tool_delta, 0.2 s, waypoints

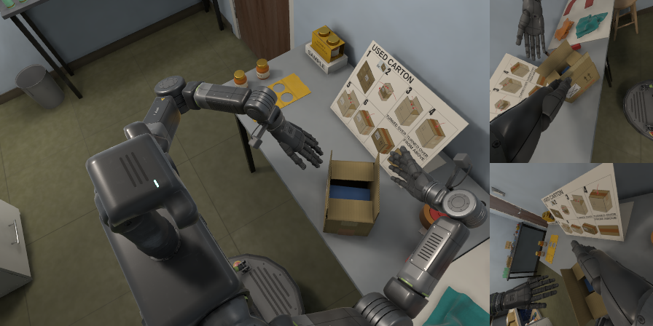R 241 828 437, -90 16 40, 41 60 69, 28, tips 55 104 74, 26 141 101, 4 153 102, -17 145 97, -40 122 86. L -1 901 533, -20 98 4, -93 -20 31, 28, tips 55 -104 74, 27 -143 96, 4 -150 107, -18 -145 97, -40 -123 85. Base. Camera 1123, -12 86 50, 99 14 0

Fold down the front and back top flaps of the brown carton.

R474519508500498502501t501500499i500503496l500501500 L499491532499497503501t501500500i500500501m500496495r500500500l500500500 B500500500
